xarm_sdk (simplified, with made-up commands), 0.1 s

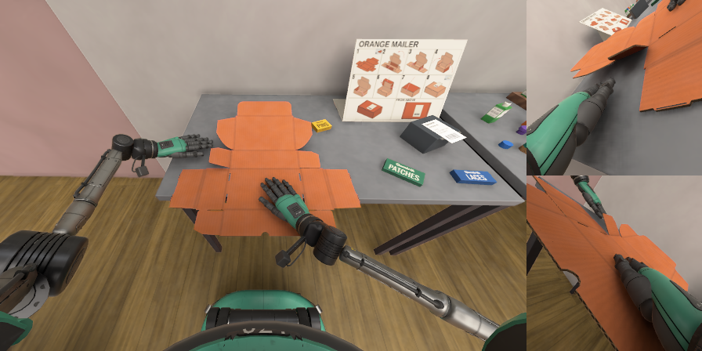R 408 -47 729, 36 18 -91, 80 45 40, 30, tips 55 104 74, 27 144 97, 4 153 102, -18 145 97, -40 123 86. L 618 280 743, 24 -25 -94, -47 81 -34, 29, tips 56 -104 75, 27 -144 97, 4 -151 105, -17 -142 102, -40 -123 85. Base. Head 0 43. Camera 147 0 1255, 61 0 -79, 0 -100 0
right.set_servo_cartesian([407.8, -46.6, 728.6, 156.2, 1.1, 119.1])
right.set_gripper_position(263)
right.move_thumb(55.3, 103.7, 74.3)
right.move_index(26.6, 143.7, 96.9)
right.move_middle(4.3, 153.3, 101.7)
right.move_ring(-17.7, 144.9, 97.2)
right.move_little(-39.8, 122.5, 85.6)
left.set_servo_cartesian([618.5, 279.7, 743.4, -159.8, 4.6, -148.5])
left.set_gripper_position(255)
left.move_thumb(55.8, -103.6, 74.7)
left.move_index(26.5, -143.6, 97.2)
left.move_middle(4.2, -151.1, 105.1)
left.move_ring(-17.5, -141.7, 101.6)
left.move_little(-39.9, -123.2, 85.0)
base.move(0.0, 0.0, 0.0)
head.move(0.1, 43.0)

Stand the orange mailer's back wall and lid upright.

right.set_servo_cartesian([407.9, -51.7, 711.9, 161.3, 0.7, 118.1])
right.set_gripper_position(127)
right.move_thumb(54.9, 103.7, 74.7)
right.move_index(25.7, 135.7, 104.9)
right.move_middle(0.4, 135.5, 117.9)
right.move_ring(-17.7, 143.0, 99.4)
right.move_little(-39.8, 122.0, 85.6)
left.set_servo_cartesian([644.5, 273.9, 735.1, -160.3, 4.9, -148.5])
left.move_thumb(56.4, -103.0, 74.8)
left.move_index(27.1, -143.8, 96.8)
left.move_middle(3.9, -154.0, 101.2)
left.move_ring(-17.9, -144.6, 97.8)
left.move_little(-40.1, -122.4, 84.8)
